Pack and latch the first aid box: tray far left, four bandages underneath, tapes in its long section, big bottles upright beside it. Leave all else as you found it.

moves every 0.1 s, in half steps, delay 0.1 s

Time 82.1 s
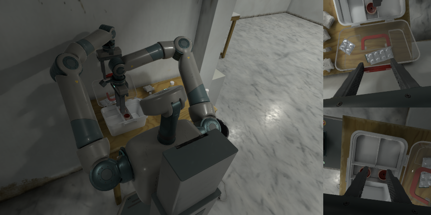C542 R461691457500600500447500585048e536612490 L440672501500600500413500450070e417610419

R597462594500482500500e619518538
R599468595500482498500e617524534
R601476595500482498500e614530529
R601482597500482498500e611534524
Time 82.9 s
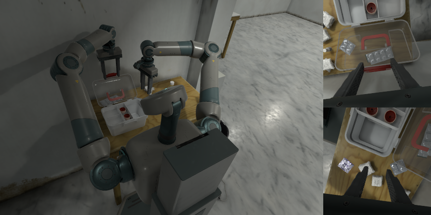C542 R496683492500600499429500570048e581622500 L440672501500600500413500450070e417610419

R599498597502480499500e592544503
R601498597502480499500e586544500
R599498597502482499500e579540496
R599498597500482498500e574538492
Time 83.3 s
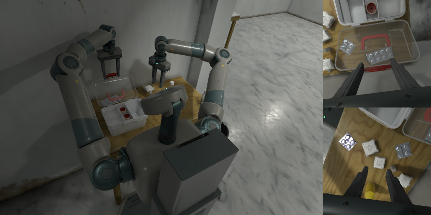C542 R511683507500600500422500563048e593627500 L440672501500600500413500450070e417610419

R599498597500482498500e566536491
R597498594500482498500e560536491
R585498584502484499500e547530492
R570498568502486499500e534520494
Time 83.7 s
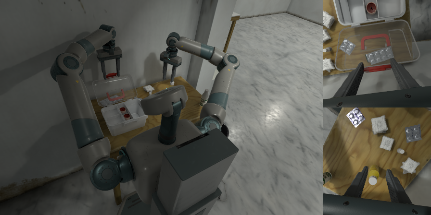C542 R528683523500600499416500554048e606634498 L440672501500600500413500450070e417611419

R544498541
hold
R505496503
hold
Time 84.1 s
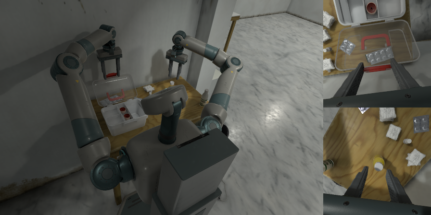C542 R536683530500600500413500550048e611636497 L440672501500600500413500450070e417610419

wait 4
R497496495
hold
hold
hold
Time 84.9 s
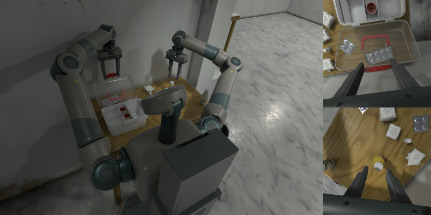C542 R535683530500600500413500550048e610636497 L440672501500600500413500450070e417610419

R499498498
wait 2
R494528499
R492556500
R492576500
R496570499500500502500
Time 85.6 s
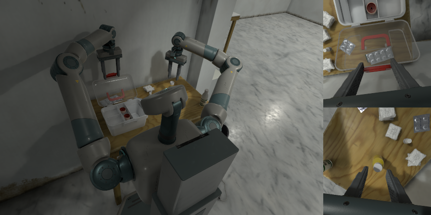C542 R535687531501600500413500550048e610638498 L440672501500600500413500450070e417610419

R499546498
R499522496
hold
hold
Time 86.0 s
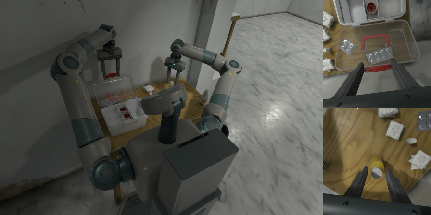C542 R534696531500600500413500550048e612642499 L440672501500600500413500450070e417610419

hold
R500498498500500500470
hold
hold
hold
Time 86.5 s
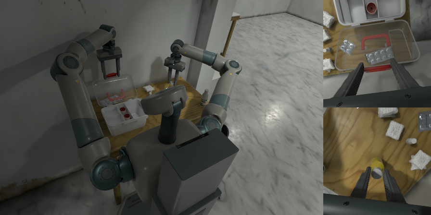C542 R534697531500600500413500550027e612643499 L440672501500600500413500450070e417610419

R499494498
R499476498
R497452495
R487422485502498500500e478460497
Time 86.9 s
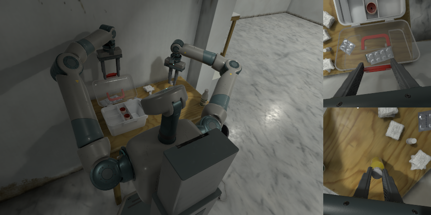C542 R534695531500600499413500550026e611642498 L440672501500600500413500450070e417610419

R472404469502496500500
R454400450500492498500
R441404437500490498500
R432414429500490500500
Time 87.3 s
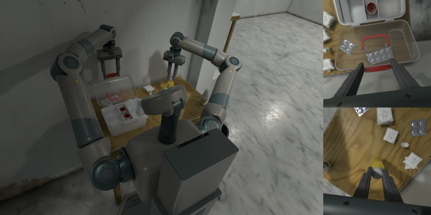C542 R530682527500600500412499548026e608635498 L440672501500600500413500450070e417610419

R425422423500490500500e439446498
R423434416500490500500e435446497
R416446411500488500500e429448498
R413464408500488500500e426458499
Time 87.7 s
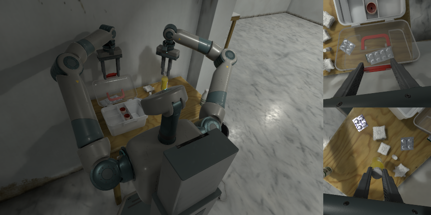C542 R518669515500600500410500543026e598626498 L440672501500600500413500450070e417611419

R411478405500488502500e422464500
R411488405498490500500e420468500
R410494403498490500500e415468497
R408496403500488500500e411470494
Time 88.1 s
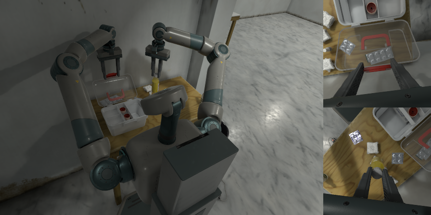C542 R504664500500600501407500537026e585618497 L440672501500600500413500450070e417610419

R408498403500488502500e408472491
R409498405500488502500e406474488
R413498406500490502500e405474484
R423498418500492500500e413480484
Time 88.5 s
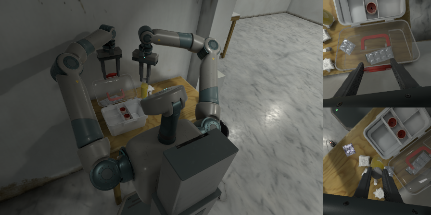C542 R488664484500600500405500531026e570613496 L440672501500600500413500450070e417610419

R436496432500492500500e427484485
R461496458
hold
R496498493
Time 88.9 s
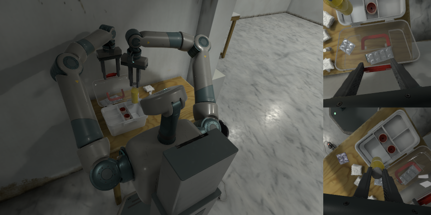C542 R476664472501600500403500526026e556609493 L440672501500600500413500450070e417610419

hold
hold
hold
hold
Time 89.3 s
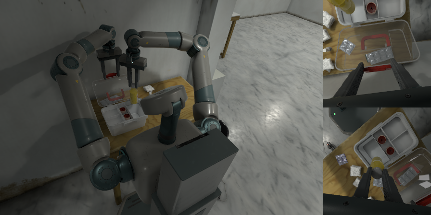C542 R476664472500600500403500526026e556609493 L440672501500600500413500450070e417610419

R502498499
hold
hold
hold
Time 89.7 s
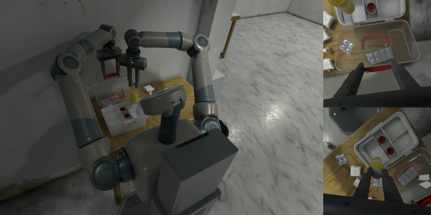C542 R476664472500600500403500526026e557609493 L440672501500600500413500450070e417610419

R500532498
R500566498500502502500
R500598498e498546528
R500608498e496550528 L500498498
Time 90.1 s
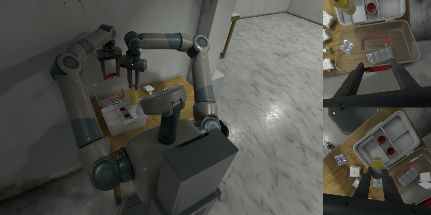C542 R476669472500600500403500526026e557611494 L440672501500600500413500450070e417610419

R501608496e492550527
R501604496e490552526
R501584496e491544522
R501562496e490534516
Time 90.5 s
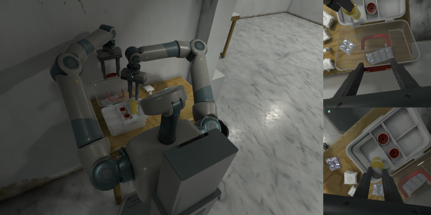C542 R476687472500600500404500527026e556619499 L440672501500600500413500450070e417610419

R500532498e494520509
hold
R500502498
hold
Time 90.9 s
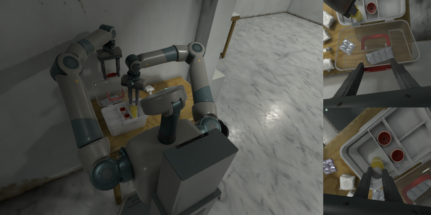C542 R476696472499600500404500527026e556623501 L440672501500600500413500450070e417610419

hold
R500498498500500500522
hold
hold
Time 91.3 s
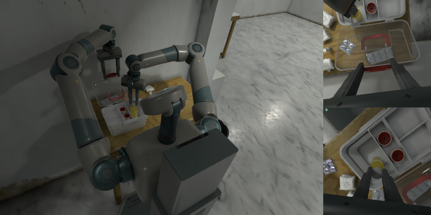C542 R476696472499600500404499527035e556623501 L440672501500600500413500450070e417610419

hold
R502482499
R504450499
R527430508500494500500
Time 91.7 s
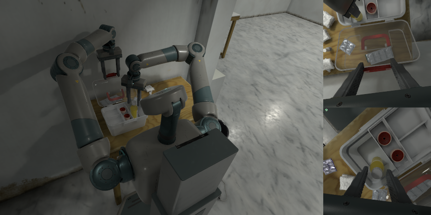C542 R476695472499600500404500527048e556623501 L440672501500600500413500450070e417610419

R563436521500488500500
R599458533500480500500e603504506
R621476543500476498500e623518508
R627484544500474498500e630528506
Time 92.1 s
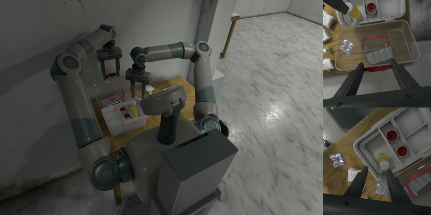C542 R487685476499600500402499519048e571621500 L440672501500600500413500450070e417610419

R629488544500474498500e631536502
R629490544500476498500e630540495
R629494546500476498500e630544489
R629494546500476498500e627548482
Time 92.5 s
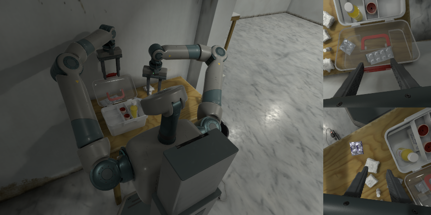C542 R506683483499600500400499506048e589626500 L440672501500600500413500450070e417610419

R629496546500474498500e622552477
R627496544500474498500e618552470
R627498544500476498500
R627498544500476498500
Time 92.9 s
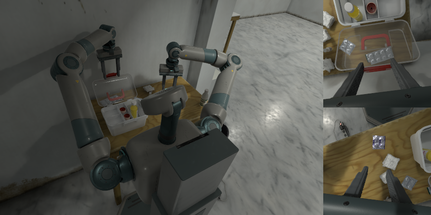C542 R528683491499600500400499491048e611634496 L440672501500600500413500450070e417610419

R629498546500476498500
R629498546500474498500
R629498546500474498500e588550449
R629498544500476498500
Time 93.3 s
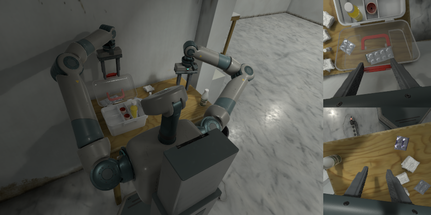C542 R550683499499600499403499477048e629644489 L440672501500600500413500450070e417611419

R627498544500476498500
R616498541500478498500e560540452
R595498534500482498500e547522458
R576496528502486499500e538502460
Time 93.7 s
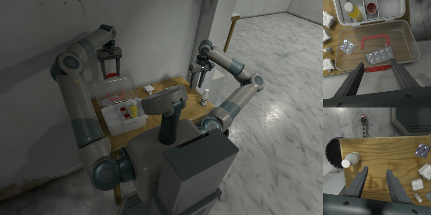C542 R571683506499600499407499463048e643653479 L440672501500600500413500450070e417610419

R564496523502488499500e531496464
R561496520502488499500e529494466
R557498519500488498500e523498472
R555498519500490498500e520496474
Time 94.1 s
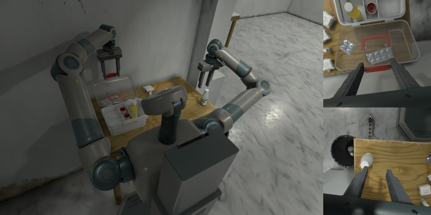C542 R584683511499600499410499455048e649653472 L440672501500600500413500450070e417611419

R544498514500492498500e515498481
Re509496488
R510498500
hold
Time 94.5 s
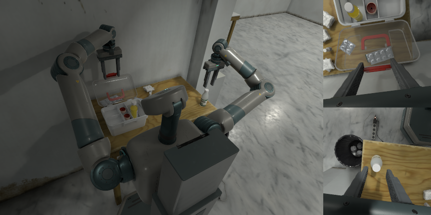C542 R592683514500600499413499451048e652653468 L440672501500600500413500450070e417611419

hold
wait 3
R499496498
R499494498
hold
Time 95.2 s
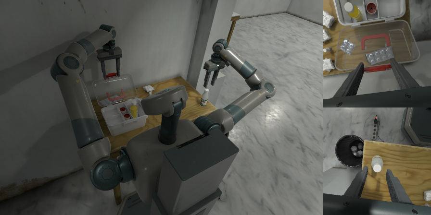C542 R592683514500600499413500451048e652653468 L440672501500600500413500450070e417611419

hold
hold
R497528497
R494558501
R496576499
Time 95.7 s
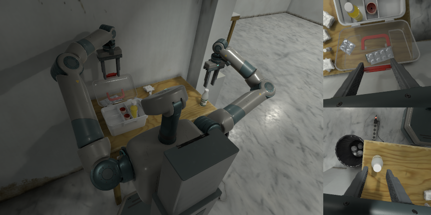C542 R592683514500600500413500451048e652653468 L440672501500600500413500450070e417611419

R498570500502500500500
R499546498
hold
hold
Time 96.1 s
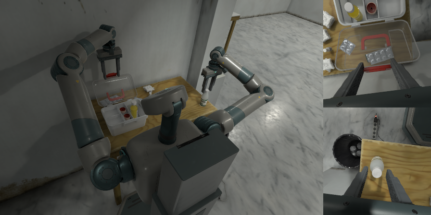C542 R591696514500600500413500451048e654660467 L440672501500600500413500450070e417611419

hold
hold
R500498498500500500470
hold
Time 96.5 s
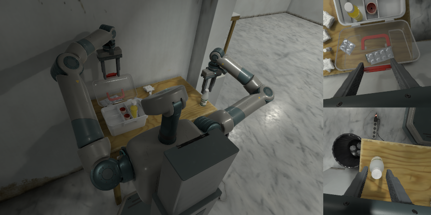C542 R591696514500600500413500451031e654661467 L440672501500600500413500450070e417611419

hold
hold
R501486496
R501464496500500500493
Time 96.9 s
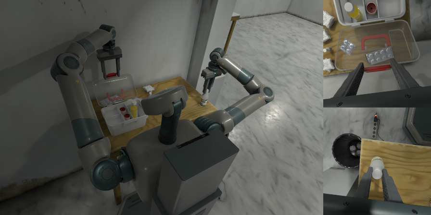C542 R591696514500600500413500451025e654661467 L440672501500600500413500450070e417611419

R488436491500500500504e484468517
R467416482e474446523
R442410468
R418414456
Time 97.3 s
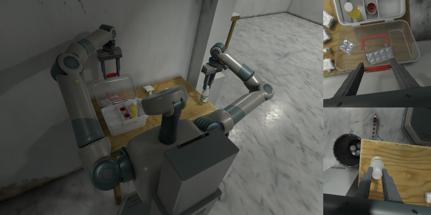C542 R588687513500600500413500451025e652657469 L440672501500600500413500450070e417610419

R406420447
R398428443
R396434443e444404522
R392440442e440404519
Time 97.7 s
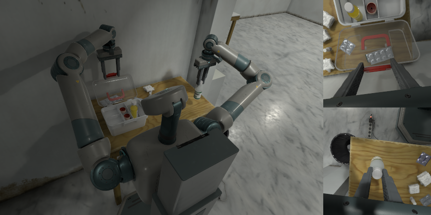C542 R573674505501600500413500451025e645642474 L440672501500600500413500450070e417611419

R389450439e434406518
R385460436e428412518
R383472436e422416517
R382480435e416418515
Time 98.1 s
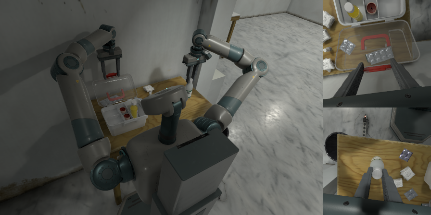C542 R554666495501600500413501451025e634626477 L440672501500600500413500450070e417610419

R382490435e412424515
R382494435e406428515
R382498435e401432512
R380498435e393434510
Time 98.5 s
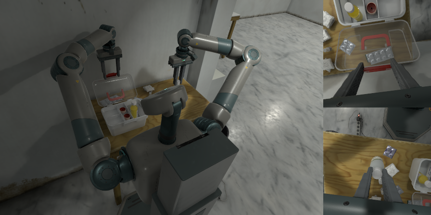C542 R534664485501600500413501451025e619612479 L440672501500600500413500450070e417611419

R380498435e388438507
R379498437e385440502
R379498437e381446499
R379498437e378450494
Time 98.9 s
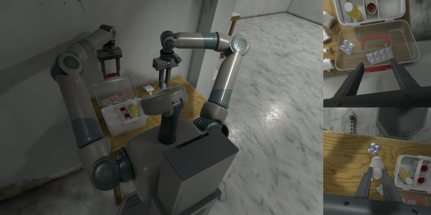C542 R514664475501600500413501451025e601601480 L440672501500600500413500450070e417610419

R380498435e375456489
R380500435e374462485
R388498441e383470483
R405498449e399478485
